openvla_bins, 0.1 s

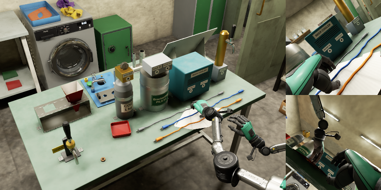R 481 155 1535, -67 -34 66, -20 -77 -60, 38, tips 15 21 124, 21 73 126, 4 74 125, -12 74 122, -28 76 109. L 323 95 1583, -11 44 89, 23 88 -41, 37, tips 15 -22 125, 21 -73 126, 4 -73 125, -12 -74 122, -27 -76 109. Base. Camera 1083, -1 -79 -62

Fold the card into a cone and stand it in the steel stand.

128 128 128 128 128 128 101 128 128 128 128 128 128 128 128 128 128 128 128 128 128 128 124 123 133 128 128 128 108 128 128 128 128 128 128 128 128 128 128 128 128 128 128 128 128 128 128
